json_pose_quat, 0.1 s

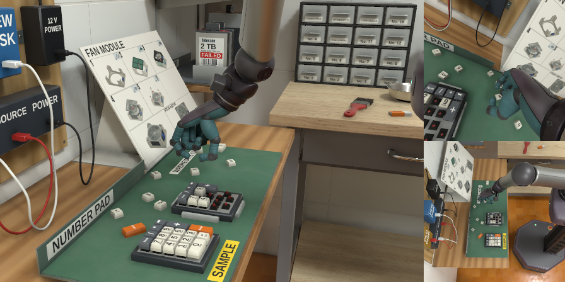R 546 36 51, -5 14 -99, 100 3 -4, 11, tips 18 29 107, 17 66 108, 7 44 74, -10 41 65, -21 39 59. Base. Camera 106 791 398, 44 -83 -33, -88 -47 1
{"arm": {"position": [0.546, 0.036, 0.051], "rotation": [0.067, -0.695, -0.715, -0.034], "gripper": 0.011, "thumb": [0.018, 0.029, 0.107], "index": [0.017, 0.066, 0.108], "middle": [0.007, 0.044, 0.074], "ring": [-0.010, 0.041, 0.065], "little": [-0.021, 0.039, 0.059]}, "base": [0.000, 0.000, 0.000]}

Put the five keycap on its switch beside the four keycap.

{"arm": {"position": [0.559, 0.018, 0.048], "rotation": [0.056, -0.843, -0.531, -0.071], "little": [-0.022, 0.039, 0.060]}}
